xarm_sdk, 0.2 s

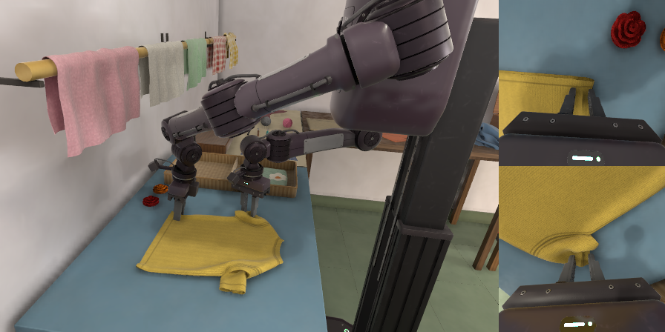R 326 -107 14, 1 0 -100, 92 -39 1, 24. L 529 -37 15, 14 1 -99, 5 -100 0, 23. Base. Camera 217 747 547, 12 -91 -40, -99 -16 6
right.set_servo_cartesian([325.7, -107.2, 14.5, 179.7, 0.0, 67.0])
right.set_gripper_position(185)
left.set_servo_cartesian([528.5, -37.4, 15.3, -179.8, -7.9, 2.7])
left.set_gripper_position(180)
base.move(0.0, 0.0, 0.0)

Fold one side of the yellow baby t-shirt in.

right.set_servo_cartesian([324.8, -107.6, 11.9, 180.2, 0.1, 67.0])
right.set_gripper_position(146)
left.set_servo_cartesian([527.8, -36.0, 13.3, -179.8, -7.8, 2.6])
left.set_gripper_position(149)
base.move(-0.1, 0.1, 0.0)
